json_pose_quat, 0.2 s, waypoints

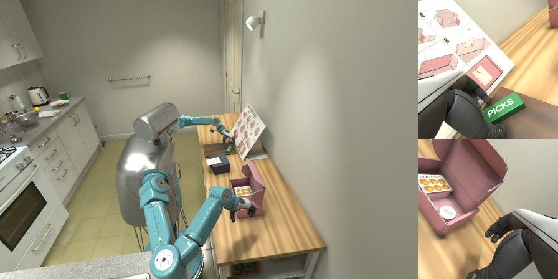R 440 -303 130, 0 0 -100, 97 25 0, 66, tips 15 6 124, 21 87 126, 4 87 125. L 535 405 31, -1 -28 -96, -89 44 -12, 29, tips 16 -17 124, 15 -77 125, 6 -44 75. Base. Camera 268 -893 911, 7 85 -52, 99 -13 -6
{"right": {"position": [0.440, -0.303, 0.130], "rotation": [0.000, 0.611, 0.791, 0.000], "gripper": 0.066, "thumb": [0.015, 0.006, 0.124], "index": [0.021, 0.087, 0.126], "middle": [0.004, 0.087, 0.125]}, "left": {"position": [0.535, 0.405, 0.031], "rotation": [0.077, 0.515, -0.845, 0.120], "gripper": 0.029, "thumb": [0.016, -0.017, 0.124], "index": [0.015, -0.077, 0.125], "middle": [0.006, -0.044, 0.075]}, "base": [0.000, 0.000, 0.000]}

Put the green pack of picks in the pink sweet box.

{"right": {"position": [0.440, -0.302, 0.130], "middle": [0.004, 0.088, 0.125]}, "left": {"position": [0.534, 0.405, 0.028], "rotation": [0.078, 0.515, -0.845, 0.121], "gripper": 0.023, "thumb": [0.015, -0.022, 0.124], "index": [0.015, -0.073, 0.125], "middle": [0.006, -0.043, 0.074]}}
